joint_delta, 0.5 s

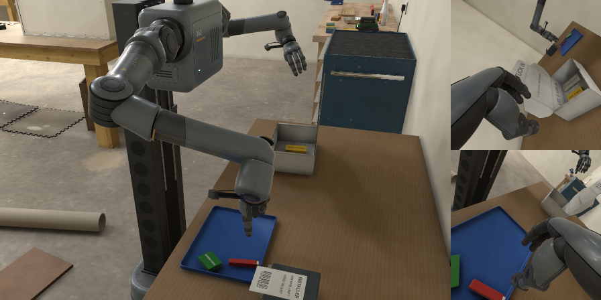R joints 10 81 -28 98 118 -76 -100, 405 -389 105, 0 3 -100, -25 97 3, 54, tips 17 12 124, 27 82 124, 6 82 124, -13 40 67. L joints -48 52 48 117 132 -75 -93, 325 435 254, 45 -28 -85, -27 86 -43, 42, tips 17 -17 124, 26 -75 125, 6 -76 125, -15 -76 121. Torso joints 728. Base. Camera 660 -1161 741, -34 82 -47, 93 37 -2

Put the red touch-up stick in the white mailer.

R527434480350461446402501t500500500i500500500m500499500r500501500 L499499501499500499499501t500500500i500500500m500500500r500501500 B500500500
